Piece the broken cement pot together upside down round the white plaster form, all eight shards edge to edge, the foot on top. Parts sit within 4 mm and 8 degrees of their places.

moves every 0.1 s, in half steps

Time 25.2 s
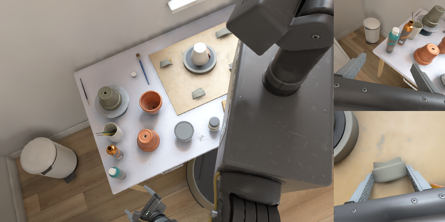C569 R559799420476586544588500548073e585692433 L442751255438561549562500578100e492678164

hold
hold
hold
hold
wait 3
R500488500497500498500
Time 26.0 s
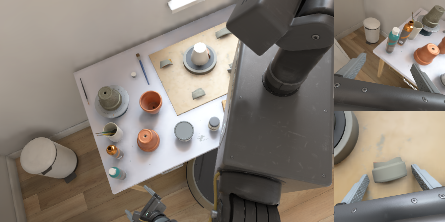C569 R559798420476587544588500548095e585692433 L442751255438561549562500578100e492678164

R499470502491500495500
R496468502482500491500
R495484504469500484500e461428571
R495496504460500480500
R498498506455500476500
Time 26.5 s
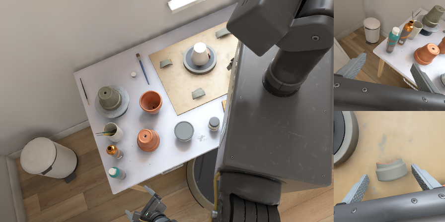C569 R558794421487597522587501548095e578678446 L442751255438561549562500578100e492679164

R501498506452500473500
R504496505449500471500
R504494505447500467500
R501492506446500466500
R498492506444500467500
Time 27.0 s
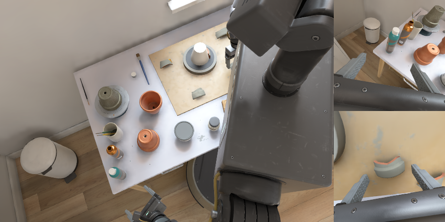C569 R558793422512597478587500549095e568667454 L442751255438561549562500578100e492679164

R498490509446500469500
R497488508446500469500
R496488505446500469500
R496488502448502470500e398576462
R493488502463502479500e410558466
